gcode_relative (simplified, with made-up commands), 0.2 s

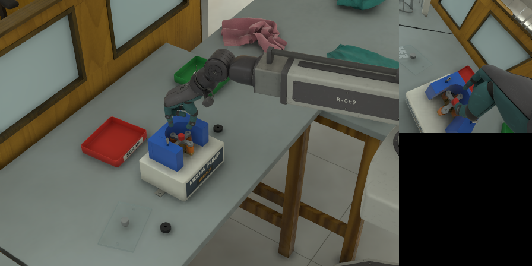R 663 173 188, 0 0 -100, 92 39 0, 18, tips 15 20 122, 15 71 123, 6 36 87, -9 31 78, -18 32 70. Base. Camera -139 1199 1337, 43 -60 -67, -82 -57 -2

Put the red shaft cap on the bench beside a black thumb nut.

G91 G1 X0.2 Y-6.0 Z-12.4 A0.2 B0.0 C-1.2 S11.7
M100 (thumb) 0.0 0.4 -0.5
M100 (index) 0.0 -2.3 -0.5
